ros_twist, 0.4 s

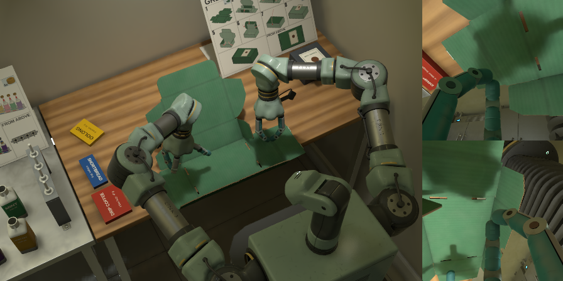R 503 -150 922, -26 7 -96, -90 34 27, 73, tips 0 -117 123, 7 4 147, -7 4 147. L 551 155 893, -4 26 -97, 5 -96 -26, 74, tips 0 117 122, 8 -4 147, -7 -4 146. Base. Camera -363 394 2262, 56 -22 -80, -42 -90 -4

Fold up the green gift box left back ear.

right_twist: {linear: {x: 0.033, y: 0.099, z: 0.003}, angular: {x: -0.05, y: -0.08, z: -1.22}}
right_gripper: {position: 0.069}
right_thumb: {thumb_x: 0.000, thumb_y: 0.003, thumb_z: -0.002}
right_index: {index_x: 0.000, index_y: 0.000, index_z: 0.000}
right_middle: {middle_x: 0.000, middle_y: 0.000, middle_z: 0.000}
left_twist: {linear: {x: -0.017, y: 0.129, z: -0.022}, angular: {x: 0.02, y: -0.03, z: 0.68}}
left_gripper: {position: 0.074}
left_thumb: {thumb_x: 0.000, thumb_y: 0.000, thumb_z: 0.000}
left_index: {index_x: 0.000, index_y: 0.000, index_z: 0.000}
left_middle: {middle_x: 0.000, middle_y: 0.000, middle_z: 0.000}
cmd_vel: {linear: {x: 0.000, y: 0.000}, angular: {z: 0.000}}
